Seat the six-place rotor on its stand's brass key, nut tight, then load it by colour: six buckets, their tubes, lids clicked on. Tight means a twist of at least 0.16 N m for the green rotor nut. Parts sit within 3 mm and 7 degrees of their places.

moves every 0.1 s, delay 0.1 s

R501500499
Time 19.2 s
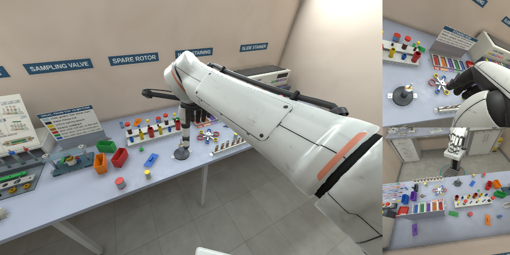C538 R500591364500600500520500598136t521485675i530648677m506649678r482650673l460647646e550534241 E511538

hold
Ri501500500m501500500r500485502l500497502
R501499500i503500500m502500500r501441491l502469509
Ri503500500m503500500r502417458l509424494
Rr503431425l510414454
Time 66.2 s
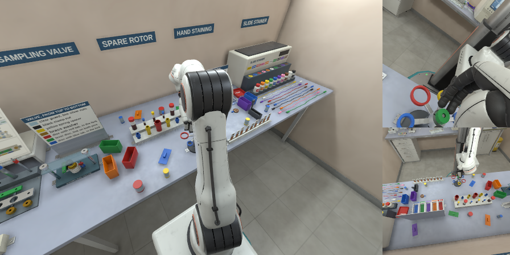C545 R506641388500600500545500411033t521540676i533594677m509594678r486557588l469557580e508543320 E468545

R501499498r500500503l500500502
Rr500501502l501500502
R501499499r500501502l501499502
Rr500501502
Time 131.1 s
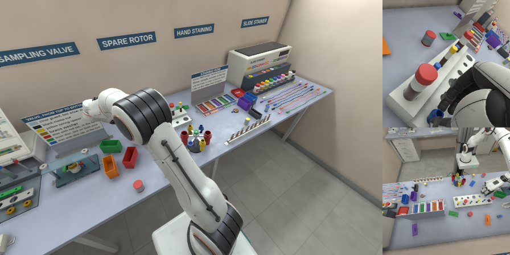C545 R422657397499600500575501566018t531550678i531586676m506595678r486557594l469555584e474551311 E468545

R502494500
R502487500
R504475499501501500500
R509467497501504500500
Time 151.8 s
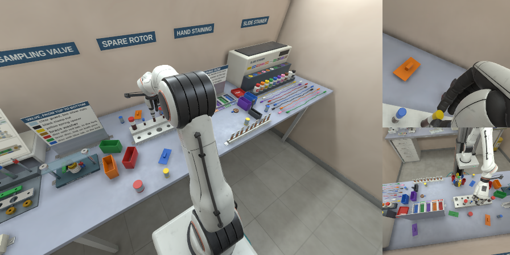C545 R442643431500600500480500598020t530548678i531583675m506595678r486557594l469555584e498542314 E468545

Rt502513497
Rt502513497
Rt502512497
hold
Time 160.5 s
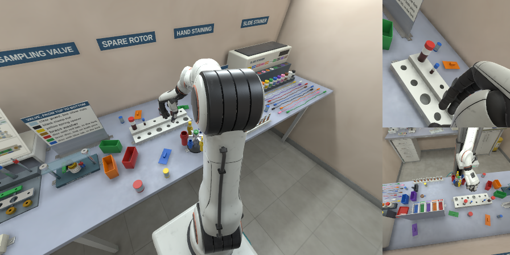C545 R468637412501600499417502556032t531540677i530592678m506595678r486557594l469555584e513536304 E468545

R478507548502496501500
R480507544501496501500
R483506539501497501500
R488504529502498502500
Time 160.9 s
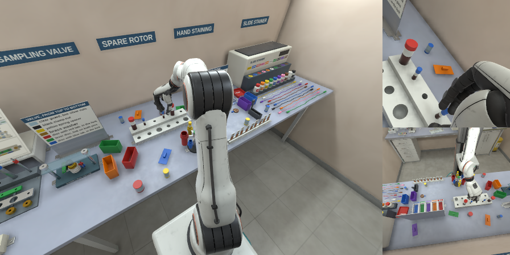C545 R458640432501600498413502550032t531540677i530592678m506595678r486557594l469555584e508546324 E468545

R493502518
R498500508502499501500
R499500503
hold
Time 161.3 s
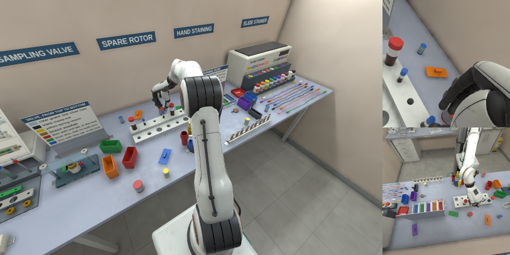C545 R454641441500600499412501548032t531540677i530592678m506595678r486557594l469555584e506552332 E468545

hold
R501499499
hold
R501499499
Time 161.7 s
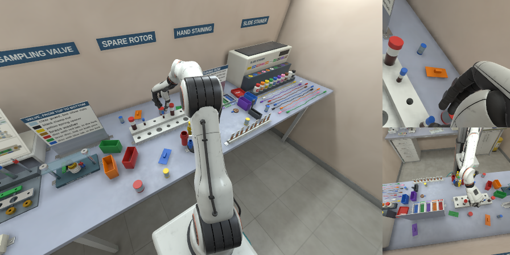C545 R454641442500600500412500548032t531540677i530592678m506595678r486557594l469555584e506552332 E468545

R501499498
hold
hold
hold
R501503499
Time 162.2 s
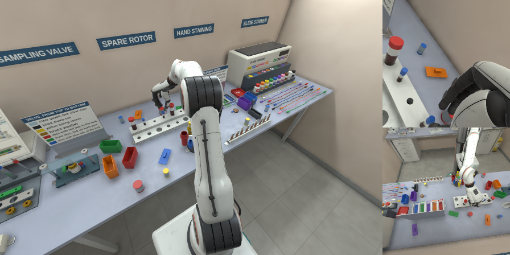C545 R455641441500600500412500548032t531540677i530592678m506595678r486557594l469555584e506552332 E468545

R500508499500501500500
R500514499
R500517499
R500515499500500500500
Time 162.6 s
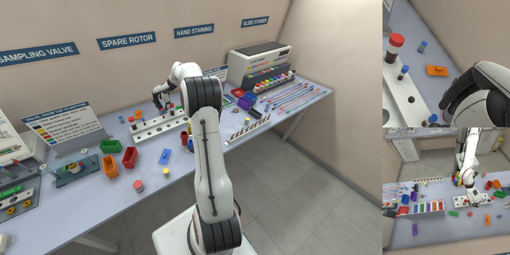C545 R455645441500600500412500548032t531540677i530592678m506595678r486557594l469555584e506552332 E468545

R500511499
hold
hold
hold
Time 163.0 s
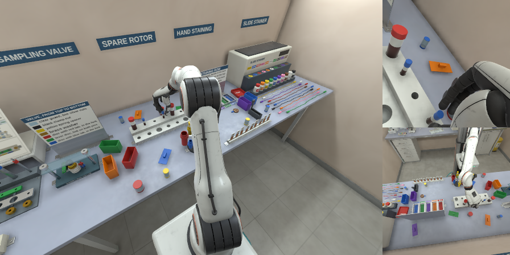C545 R454650441500600500412500548032t531540677i530592678m506595678r486557594l469555584e506554334 E468545

R501499499
Rt499506500i501497500
Rt498505501i501493498
Rt498505501i501493498
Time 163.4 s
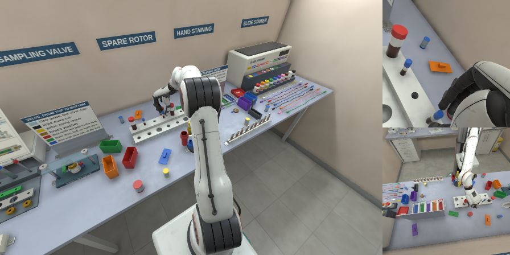C545 R455650441500600500412500548028t530543677i530590678m506595678r486557594l469555584e506554334 E468545

Rt500507500i500493498
Rt501509499i500493498
Rt501509499i500493498
Rt501511498i499493498
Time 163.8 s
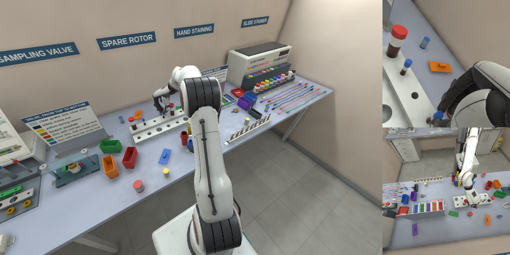C545 R455650441500600500412500548018t530549678i531582676m506595678r486557594l469555584e506554334 E468545

Rt502513497
Ri499493497
Rt502512497
hold
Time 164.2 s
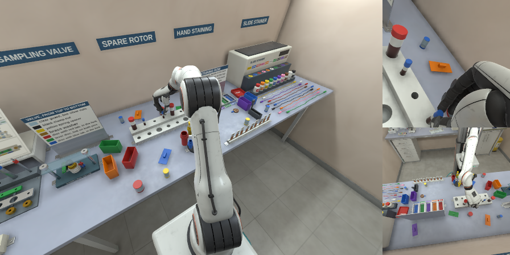C545 R455650441500600500412500548016t530552678i530584676m506595678r486557594l469555584e506554334 E468545

hold
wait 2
R499499499
hold
hold
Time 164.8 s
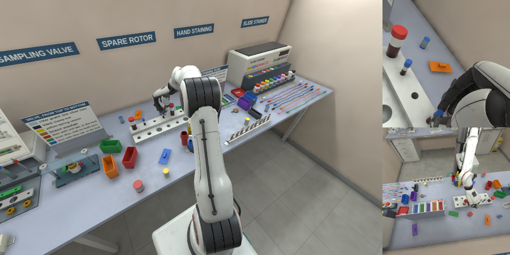C545 R454650441500600500412500548015t530553678i531584676m506595678r486557594l469555584e506554334 E468545

hold
R500493499
R500485499
R501472499
R505464497500502500500
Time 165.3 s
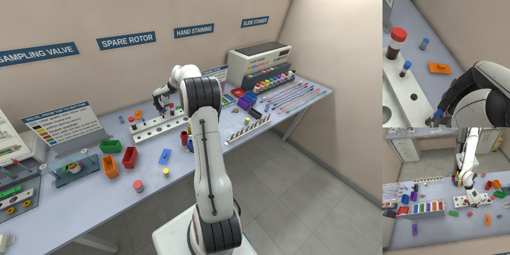C545 R454647441500600500412500548015t531553678i531584676m506595678r486557594l469555584e506553333 E468545

R518466488500507500500
R532474478500513500500
R541479473500516500500
R542481473499516500500
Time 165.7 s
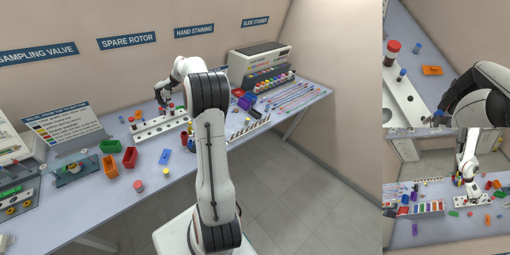C545 R462634436500600500418500557015t531553678i531584676m506595678r486557594l469555584e509545322 E468545

R543483472499517499500
R543483472499517499500
R542482472499516499500
R544482472499517499500
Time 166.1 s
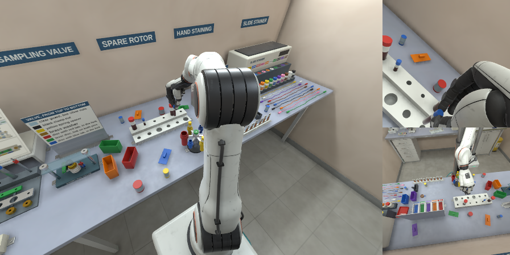C545 R480626425499600500435499576015t531553678i531584676m506595678r486557594l469555584e515535304 E468545

R542482472499517499500
R543482472499516498500
R543482472499516498500
R542485473499516499500
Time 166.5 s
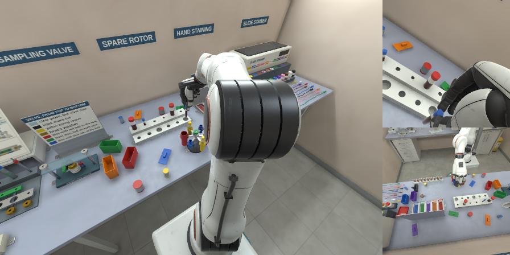C545 R498618413499600501457499590015t531553678i531584676m506595678r486557594l469555584e518531284 E468545

R538493475499515499500
R532503479498513499500
R520510487498508498500
R508513495
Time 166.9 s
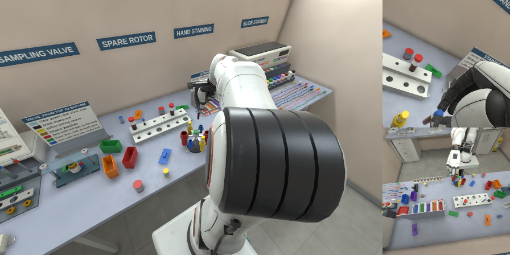C545 R514615403498600501478499598015t531553678i531584676m506595678r486557594l469555584e517531271 E468545

R501509499
hold
hold
R501500500500500500500
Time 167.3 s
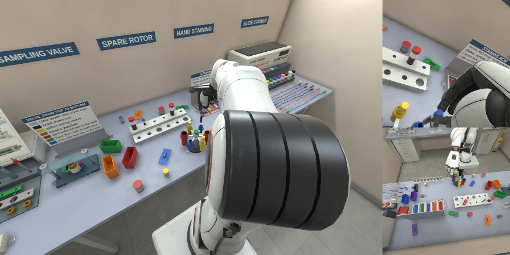C545 R516619401500600500480500598015t531553678i531584676m506595678r486557594l469555584e517531270 E468545

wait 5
R500500500
hold
hold
hold
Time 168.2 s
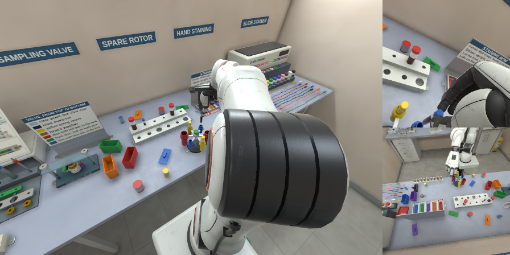C545 R517619401500600500480500598015t531553678i531584676m506595678r486557594l469555584e517531270 E468545

R500504500499500500500
R500509500498500500500
R500513500498500500500
R500513500498500500500
R500515499
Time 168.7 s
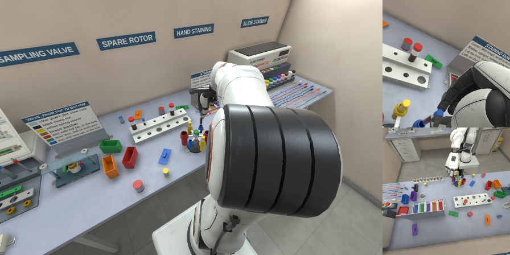C545 R517622402500600497480503598015t531553678i531584676m506595678r486557594l469555584e517531273 E468545

R500517499
R501522499
R501526500
R500522499
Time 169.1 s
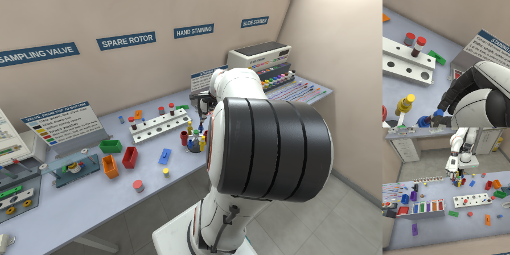C545 R517630401500600496480504598015t531553678i531584676m506595678r486557594l469555584e517531276 E468545

R500514499
R500506499
hold
hold
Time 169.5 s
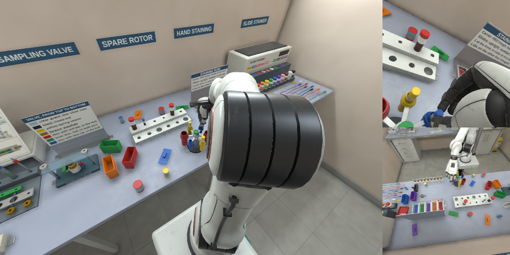C545 R517637401500600496480504598015t531553678i531584676m506595678r486557594l469555584e518531278 E468545

Rt504494500i499503500
Rt508497499
Rt508497499i499503500
Rt503496499i500503500
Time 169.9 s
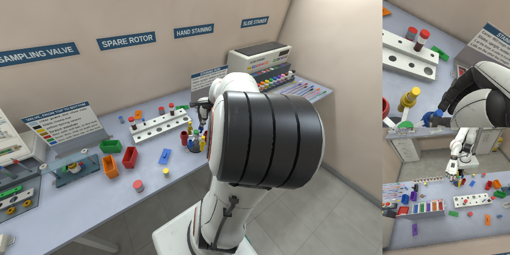C545 R517637401500600496480504598019t535550678i530586676m506595678r486557594l469555584e518531278 E468545

Rt496495500i500505501
Rt493495500
Rt494493500i500501501
Rt496495500
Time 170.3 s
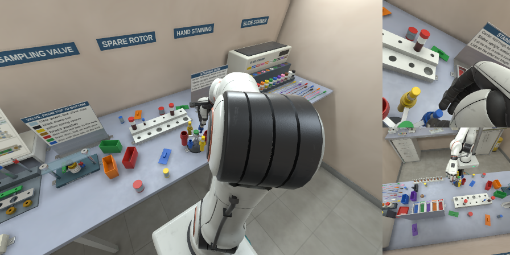C545 R517637401500600496480504598027t534545677i530591677m506595678r486557594l469555584e518531278 E468545

hold
Ri500500501
hold
Ri500501501
R500499500
R500494500
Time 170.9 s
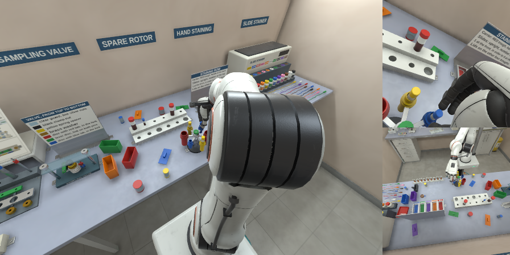C545 R517637401500600496480504598031t531540677i530591678m506595678r486557594l469555584e518531278 E468545

R499486500
R494475501
R486470503
R471481507
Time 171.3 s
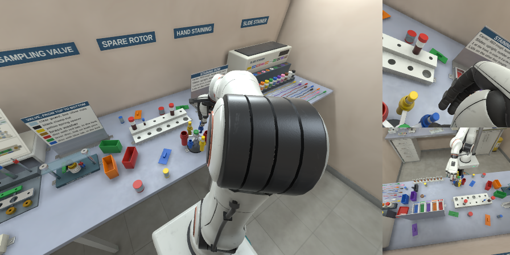C545 R516632402500600496480503598032t531540677i530592678m506595678r486557594l469555584e517531276 E468545

R457495510
R451503511500500500500
R450504512
R450504512
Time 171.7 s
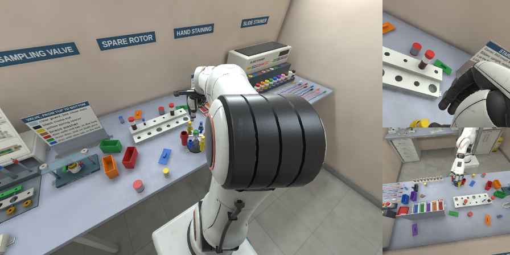C545 R499627406501600496481504598032t531540677i530592678m506595678r486557594l469555584e517531278 E468545

R450505511501500501500
R449505511
R450504512
R450505512
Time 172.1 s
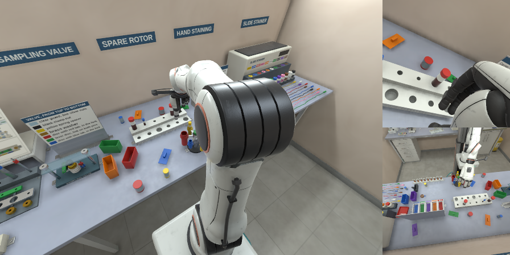C545 R478629411501600496481504598032t531540677i530592678m506595678r486557594l469555584e514532287 E468545

R451505511
R451506511502500501500
R451506511
R451508511
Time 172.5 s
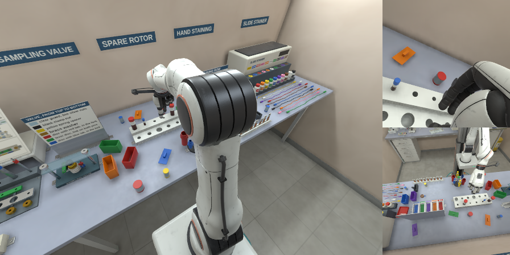C545 R456632416501600497481503598032t531540677i530592678m506595678r486557594l469555584e508534297 E468545

R452509511
R457513510502499501500
R465515508
R477513504502500501500
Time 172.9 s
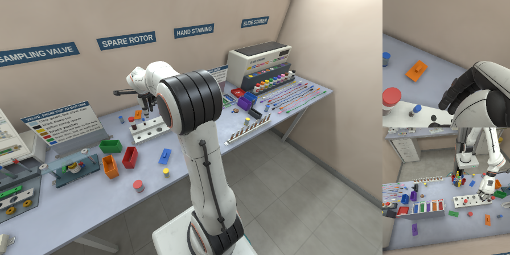C545 R435636421501600498480502598032t531540677i530592678m506595678r486557594l469555584e498539307 E468545

R488509502
R496505501
hold
hold
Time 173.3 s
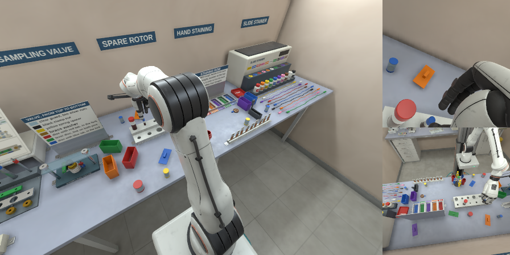C545 R427641423501600500480500598032t531540677i530592678m506595678r486557594l469555584e494542311 E468545

hold
hold
hold
R502499499
hold
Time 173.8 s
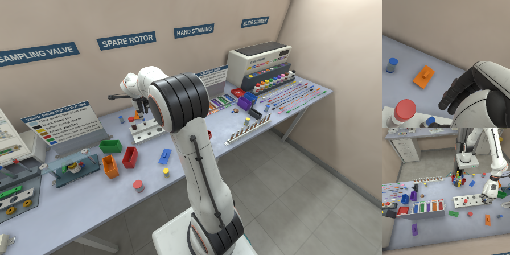C545 R428641423500600500480500598032t531540677i530592678m506595678r486557594l469555584e494542311 E468545

hold
hold
R501503499
R502508499
R501514499
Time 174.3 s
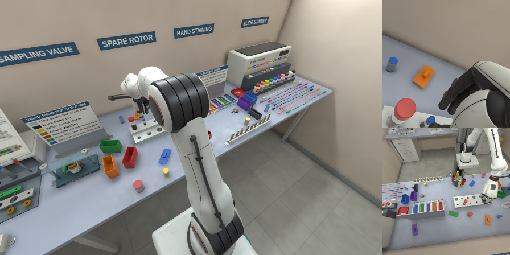C545 R428642423500600500480500598032t531540677i530592678m506595678r486557594l469555584e494542311 E468545

R501517499
R501515499
R501509499
R501504499
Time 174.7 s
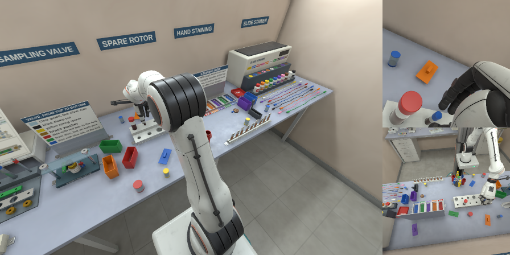C545 R428649423500600500480500598032t531540677i530592678m506595678r486557594l469555584e493543313 E468545

hold
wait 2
Rt498504501i501495499
Ri501493498
Rt499505501i501493498
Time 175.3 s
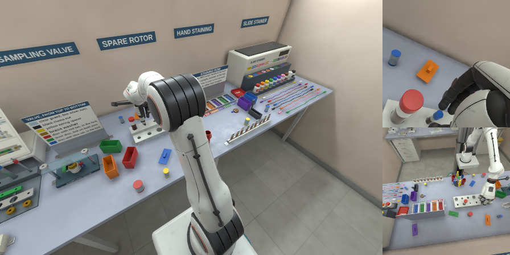C545 R428650423500600500480500598030t530541677i530591678m506595678r486557594l469555584e492543313 E468545

Rt501508500i500493498
Rt501509499i500493498
Rt501509499i499493498
Rt501513497i499493497
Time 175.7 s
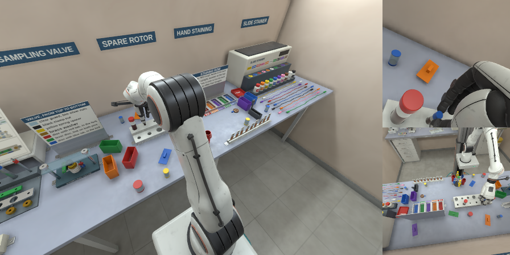C545 R428650423500600500480500598018t530549678i531582676m506595678r486557594l469555584e492543313 E468545

Rt502513497
Rt502513497
Rt502513497
Rt502512497
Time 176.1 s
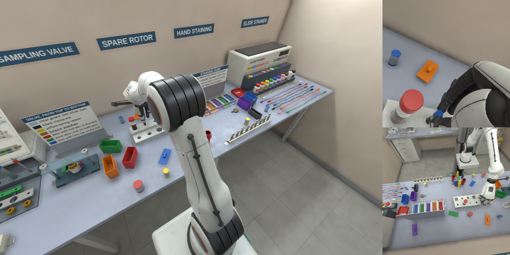C545 R428650423500600500480500598016t530552678i530583676m506595678r486557594l469555584e492543313 E468545

Rt502510497
R501498500
R501493500
R501485500
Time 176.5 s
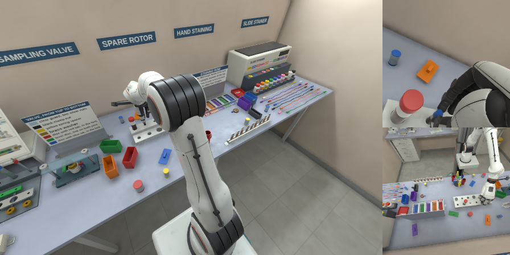C545 R428649423500600500480500598015t531552678i530583676m506595678r486557594l469555584e492543313 E468545

R501473499
R505465497500499500500
R518468488500495500500
R533477479500491500500
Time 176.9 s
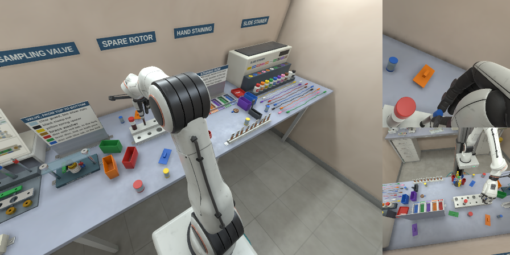C545 R429639422500600500480500598015t531552678i530583676m506595678r486557594l469555584e495541310 E468545

R541483473500489501500
R543485471499489500500
R543487471499488500500
R543487472499488500500
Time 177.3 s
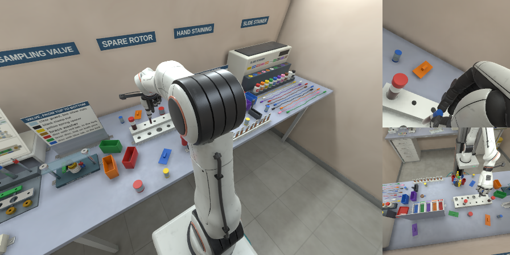C545 R444631412500600501466499594015t531552678i530583676m506595678r486557594l469555584e507534296 E468545

R544487472499488500500
R543487472499488500500
R544487471499488499500
R543487471498489499500
